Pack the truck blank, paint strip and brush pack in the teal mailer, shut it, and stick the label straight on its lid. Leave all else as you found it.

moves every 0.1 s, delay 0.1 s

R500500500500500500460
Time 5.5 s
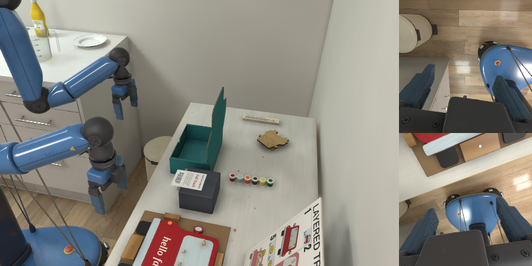C536 R439682423500600500459500409094e362642420 L430689548501600500459500409094e360656518

R499500488500502500460
R497499469500504500460
R496500455500506500500
R496500450500507500460
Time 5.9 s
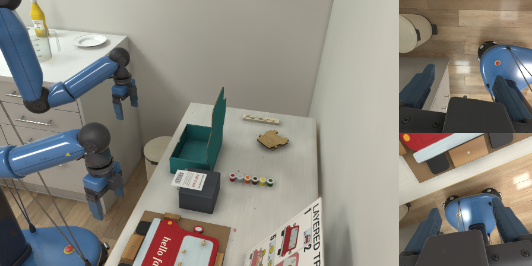C536 R438682412500600500454500411068e361642416 L430689548501600500459500409094e360656518

R496500450500507500469
R496500453500507500500
R497500467499505500500
R499499486
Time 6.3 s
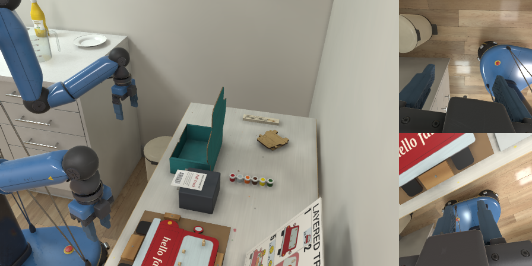C536 R436682392500600500446500416037e360642408 L430689548501600500459500409094e360656518

hold
hold
hold
hold
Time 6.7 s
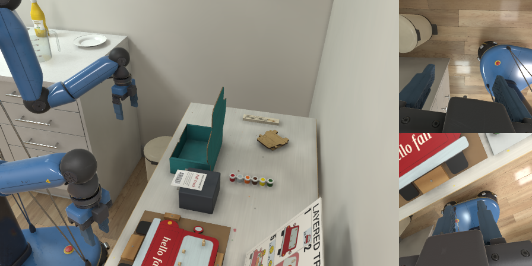C536 R436682392500600500446500416037e360642408 L430689548501600500459500409094e360656518

hold
B503501502
B507504505
B511507509
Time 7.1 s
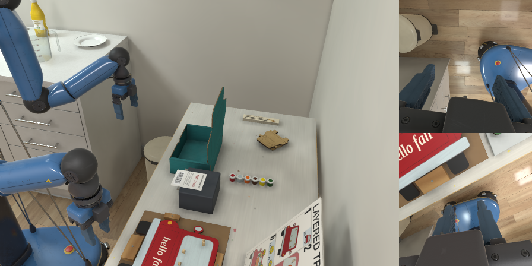C536 R438682393500600500446500416037e362642409 L430688549501600500459500409094e361656518

B515509512
R502501501500500500500 B520511515
B524513517
B527515520
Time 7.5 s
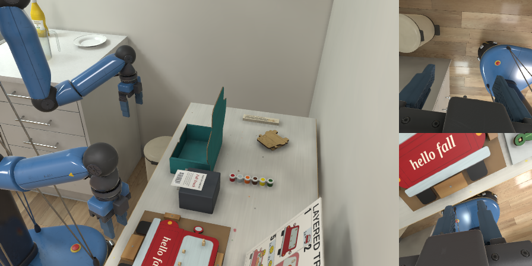C536 R451682400500600500450500413037e375642412 L437689555501600500463500407094e369656521

B530517522
B532519524
B534520526
B535521528
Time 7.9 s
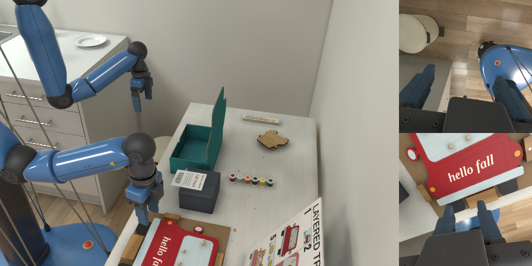C536 R470682410500600500456500410037e390642416 L446689564501600500469500405094e378656525

B537522529
B538522529
B538522528
B537521528
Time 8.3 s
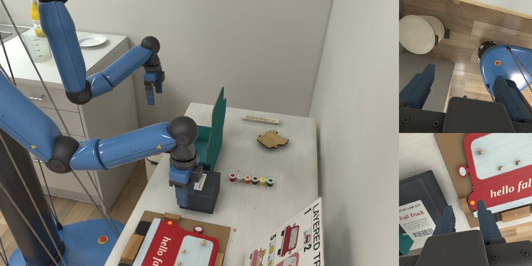C536 R494682426500600500464500407037e414642425 L456689578501600500478500402094e393656533

R499499500 B536521528
B534520526
B532519524
B529517522
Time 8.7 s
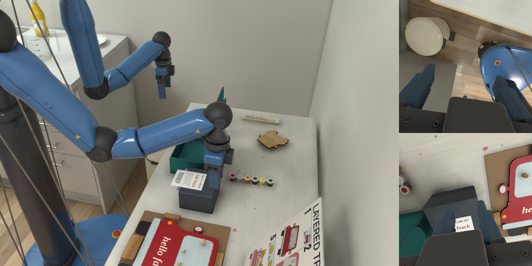C536 R518682445500600500472500404037e440642438 L467689593501600500487500401094e409656543

B526515520
B523513518
B520511515
B516509512
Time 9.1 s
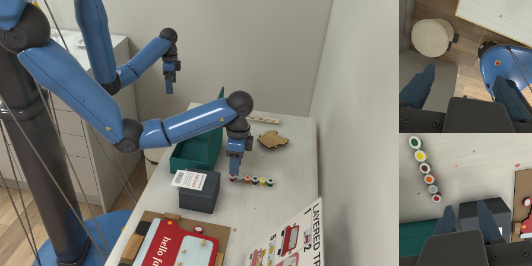C536 R532682458500600500478500402037e454642446 L472689602501600500493500400094e417656549

B511506508
B506504505
hold
hold
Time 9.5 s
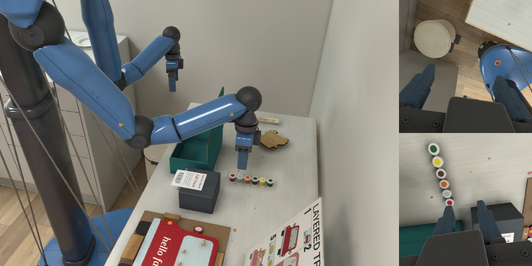C536 R536682462500600500480500402037e459642449 L473689605500600500494500400094e419656551

hold
hold
hold
L503501499500501500500
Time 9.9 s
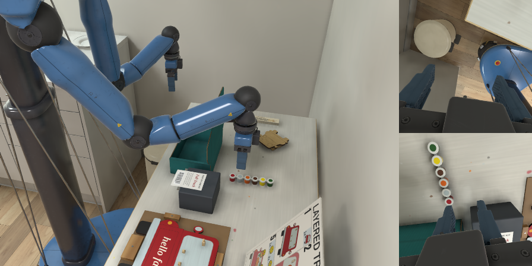C536 R535682461500600500479500402037e458642449 L473689605501600500494500400094e419656551

L516501488499504498500
L531502477498508496500
L539503471497510495500
L543504468497511495500
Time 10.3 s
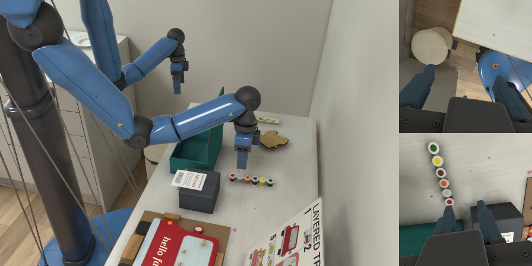C536 R535682462500600500479500402037e458642449 L482690598504600498486498401094e420656552

L545504468497511494500
L545503468496511494500
L544503468496511494500
L544503469497511494500
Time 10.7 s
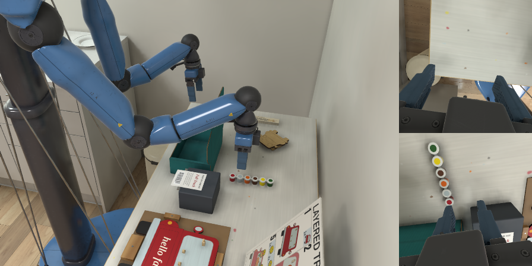C536 R535682462500600500479500402037e458642449 L504691582512599491467495406094e427655554

L544503468497512494500
L544503468496512494500
L545503468496511494500
L545503469497511494500
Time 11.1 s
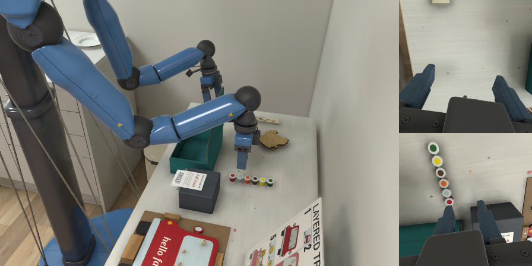C536 R535682461500600500479500402037e458642449 L523693568518597483451494413094e438653555

L544503468497511494500
L543503467496511494500
L542502466496512494500
L542502466497512494500
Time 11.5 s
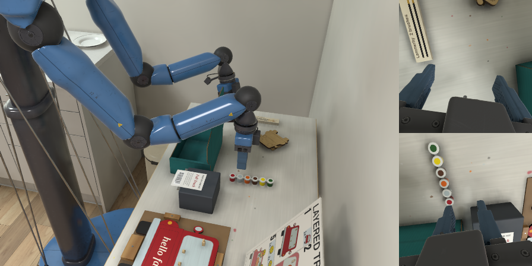C536 R535682462500600500479500402037e458642449 L542695553522594475436494423094e451649555

L542503466497511494500
L541503465497511494500
L541502464497511494500
L540502464497511494500
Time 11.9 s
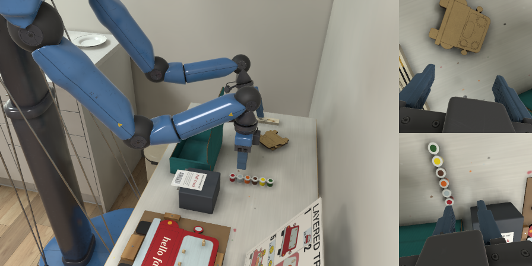C536 R535682461500600500479500402037e458642449 L560696537524591467424497436094e466641552

L538502466497511495500
L533501470497509495500
L520500482498505497500
L506500495500502499500
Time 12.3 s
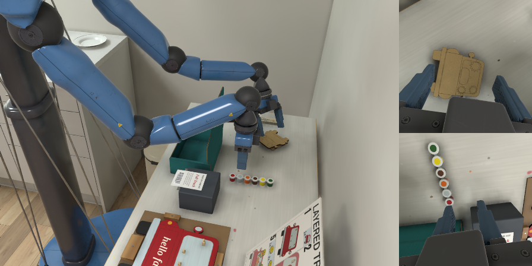C536 R535682461500600500479500402037e458642449 L573697524525588460416499446094e480631548

hold
hold
hold
hold
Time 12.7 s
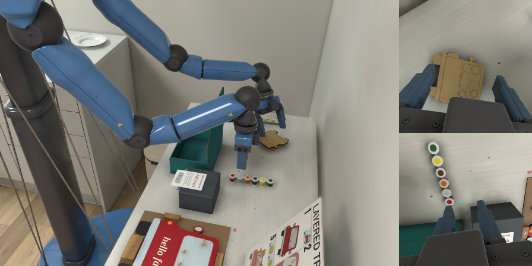C536 R535682462500600500479500402037e458642449 L573697525525588460416500446094e480631548

L501511502
L502520503500499500500
L501520502
L500516501
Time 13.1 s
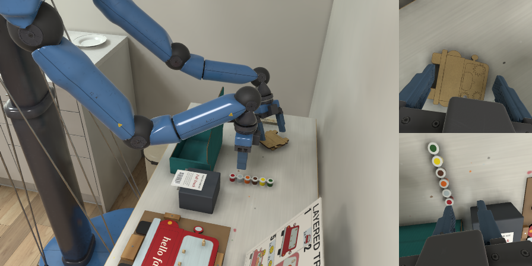C536 R535682461500600500479500402037e458642449 L574703525525588461416500446094e482628549

L499512501
L500507500500500499484
L500504500
L500503500
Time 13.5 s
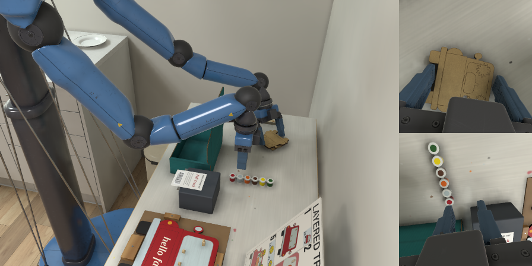C536 R535682461500600500479500402037e458642449 L574708525526588461416500446094e484626549

hold
hold
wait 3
L497487503500499500500
L494474507500498500500
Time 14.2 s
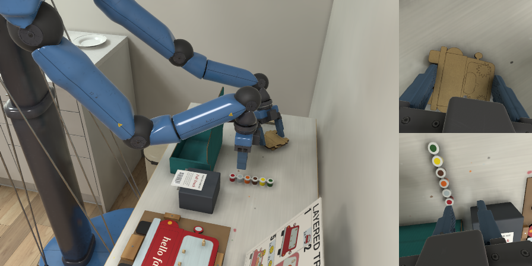C536 R535682461500600500479500402037e458642449 L574707526526588461416500445088e482628549

L486470515500496500500
L478472523500494500500
L471478529500492500500
L467484534501490501500
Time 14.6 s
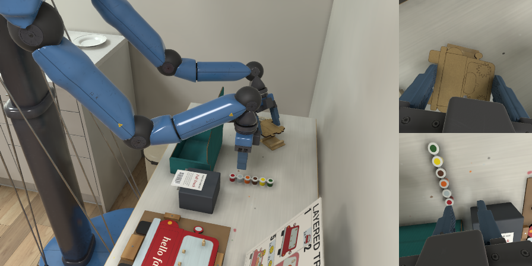C536 R535682461500600500479500402037e458642449 L567695533529588463421501439088e467640552

L463489536501489501500
L460492535501488500500
L456494531501488500500
L453494527501489501500
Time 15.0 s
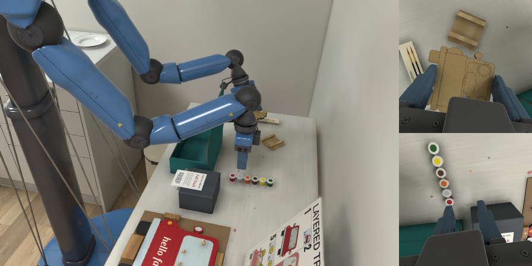C536 R535682462500600500479500402037e458642449 L550690549535589470432502427088e449650554

L451495523501490501500
L450496518501490501500
L449497508501489502500
L449497496500489501500
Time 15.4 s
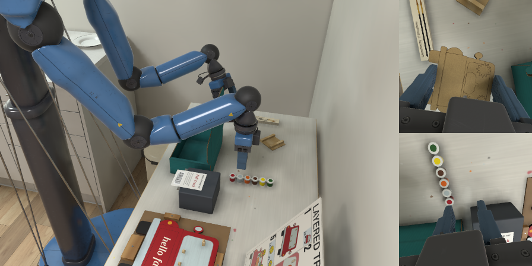C536 R535682462500600500479500402037e458642449 L529688558538590477445502417088e428655552

L455496481500489500500
L464495466500490500500
L474495456499492500500
L483496451499493499500
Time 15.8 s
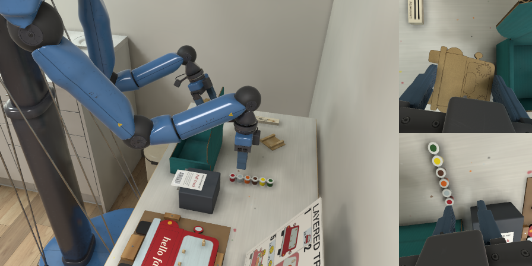C536 R535682461500600500479500402037e458642449 L510687548540590484459502409088e409655549

L488497449498494499500
L491498448498495499500
L493500448498495499500
L493502447498495499500
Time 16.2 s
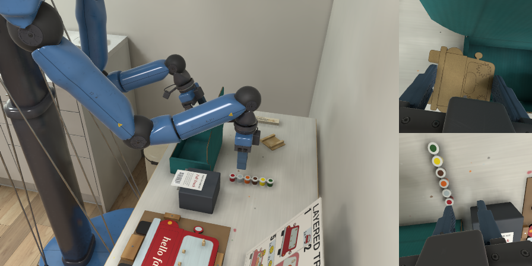C536 R535682462500600500479500402037e458642449 L505686525543589487468501405088e405655553

L494510452498496499500
L495520460498497499500
L497519474499498499500
L499509490
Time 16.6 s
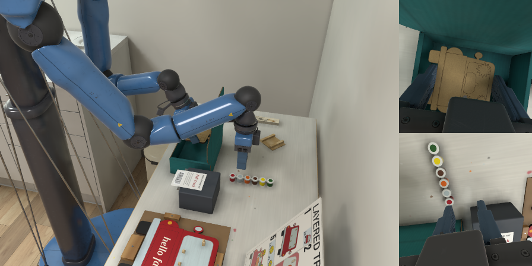C536 R535682461500600500479500402037e458642449 L502691506545588488474500403088e409655555

hold
hold
L500502500
L500516499
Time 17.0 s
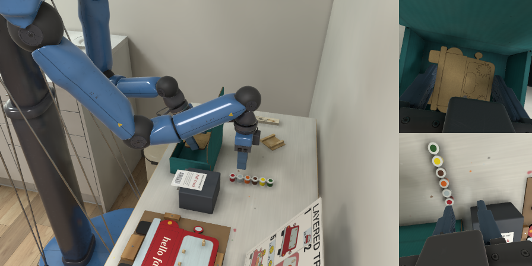C536 R535682462500600500479500402037e458642449 L502693505546588488474500403088e409655555

L500531499
L500533500
L499528500
L499520500
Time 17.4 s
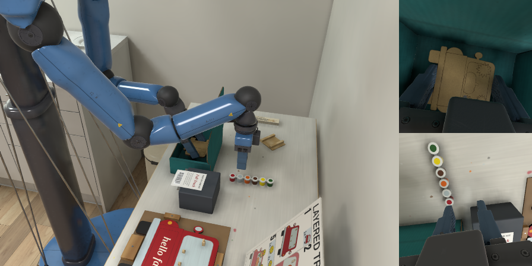C536 R535682461500600500479500402037e458642449 L502705505545588488474500403088e408655555

L500513500500500500510
L500507500
hold
hold
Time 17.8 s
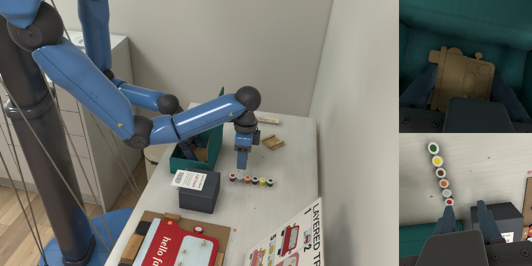C536 R535682461500600500479500402037e458642449 L502710505546588488474500403088e408655555

hold
hold
hold
R510510505 L500480501
R521520511 L501459503500500500493
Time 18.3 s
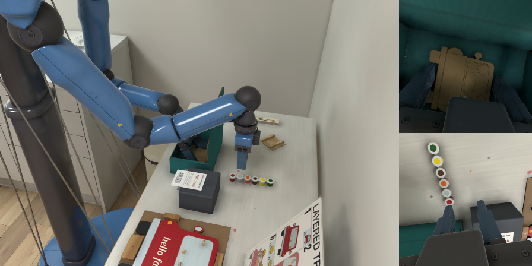C536 R537684462500600500479500402037e460641450 L502707505546588488474500403094e408655555

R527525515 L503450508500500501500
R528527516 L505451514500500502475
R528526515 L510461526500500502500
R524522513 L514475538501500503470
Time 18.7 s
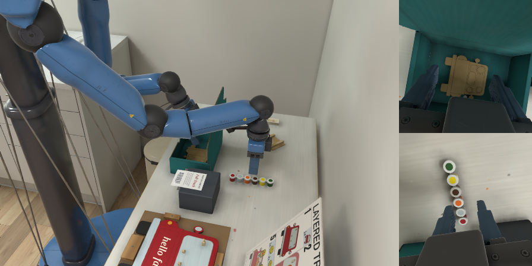C536 R547694468499600500479500402037e468635452 L504688510544589488474499403075e409655554

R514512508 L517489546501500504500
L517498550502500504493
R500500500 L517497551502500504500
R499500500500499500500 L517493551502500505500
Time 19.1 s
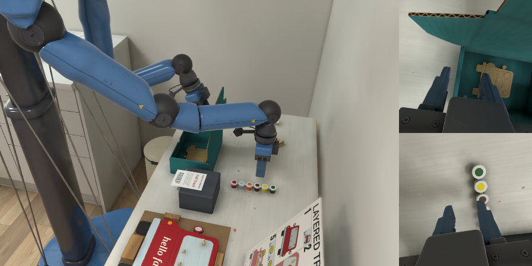C536 R553699470500600500479500402037e475628455 L512683533538592489474499404048e414656550

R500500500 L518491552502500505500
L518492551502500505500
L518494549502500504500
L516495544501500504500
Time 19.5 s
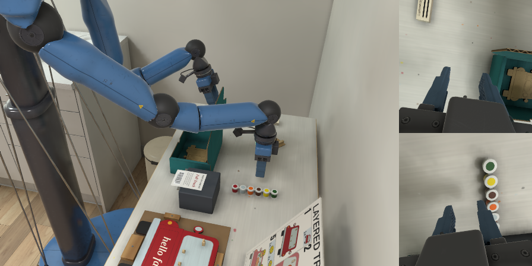C536 R553699470500600500480500402037e475628455 L520680555532594491473500404048e428655551

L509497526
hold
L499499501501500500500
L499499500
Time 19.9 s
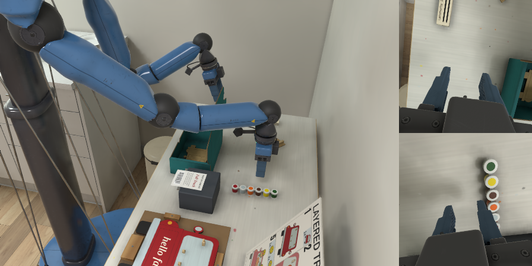C536 R553699471500600500480500402037e475628455 L523679562530595491473499404048e433654552

hold
R500500500
R501500493
R502500481
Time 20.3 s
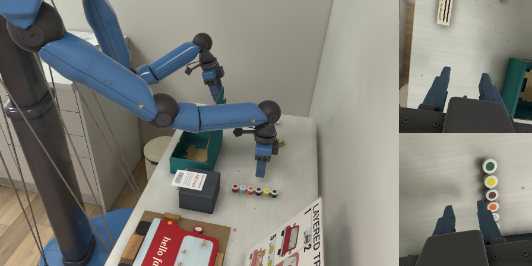C536 R553699470500600500480500402037e475628455 L523679562530595491473499404048e433654552

R502500472
R502500469
R502500477
R501499490
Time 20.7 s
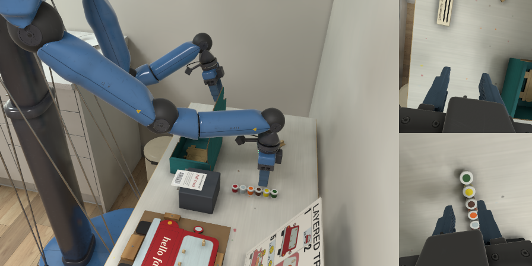C536 R553699458500600500480500402037e475629450 L523679562530595491473500404048e433654552

hold
hold
R500500500
hold
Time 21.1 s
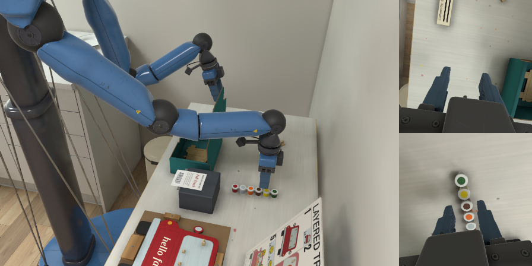C536 R554699457500600500480500402037e475629449 L523679562530595491473499404048e433654552

hold
hold
R500513500
R499526500 L500500500
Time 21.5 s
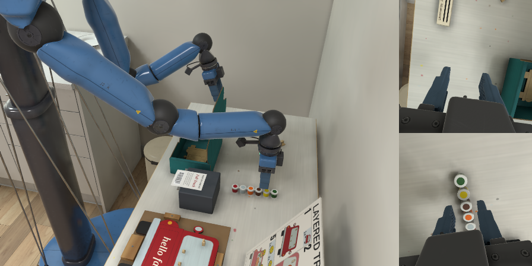C536 R554701457500600500480500402037e476629449 L523679562530595491473500404048e433654552

R499525500
R500518500500500500475
R500510500
R500504500
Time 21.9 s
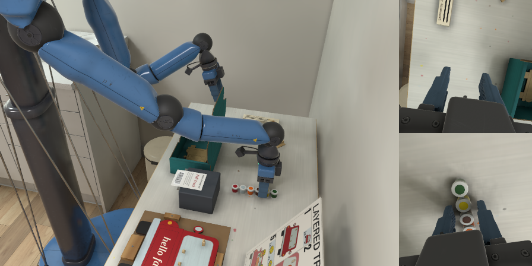C536 R553710457499600500480499402033e479625449 L523680562530595491473500404048e433654552

hold
hold
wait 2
R500500500500500500490
hold
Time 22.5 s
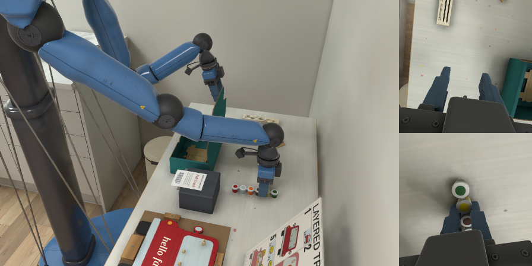C536 R554710457499600500480500402020e479625449 L523679562530595491473499404048e433654552

hold
R498486498500498499500
R496472495500496499500
R489464488499493500500
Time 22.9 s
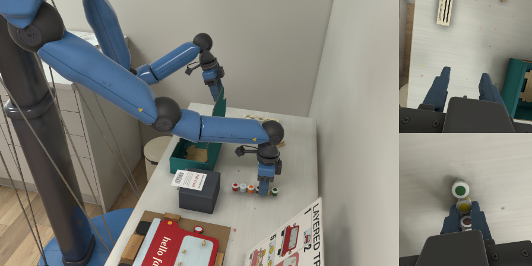C536 R553704456501600500483500401020e475630448 L523680562530595491473499404048e433654552

R483460481498488500500
R478464476498484499500
R475471473498483499500
R472477475497483499500
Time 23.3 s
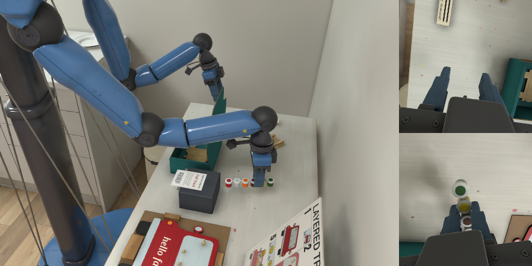C536 R544689447503600498505497400020e463639444 L523679562530595491473499404048e433654552

R468481478497482498500
R461487484497482498500
R455491489497482498500
R451495495497483497500
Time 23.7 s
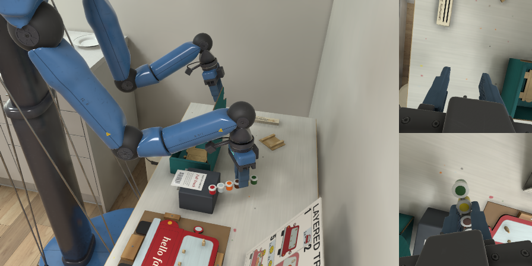C536 R528683440508600495531493405020e447648442 L523680562530595491473499404048e433654552

R448499500498484497500
R448502505498485497500
R449504510498486497500
R453505518498485498500
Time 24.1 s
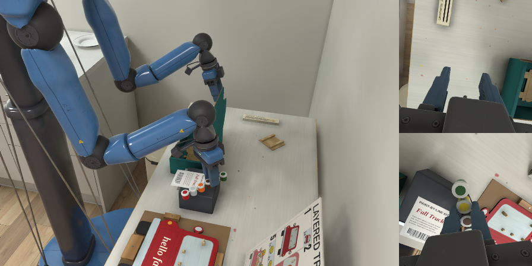C536 R508683441514599494549488414020e429654442 L523679562530595491473499404048e433654552

R459504526499483498500
R470502536499482499500
R482501545498483500500
R494500550498483501500
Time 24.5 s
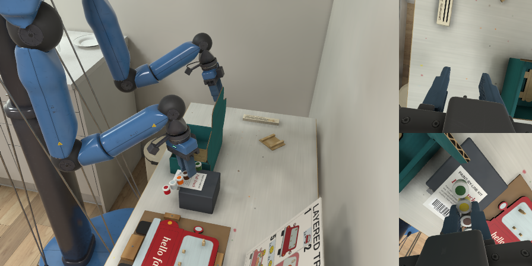C536 R492684457519598495571483432020e409656441 L522679562530595491473500404048e433654552

R503499552499484502500
R510498552499486503500
R514497551499487503500
R516497551499487503500
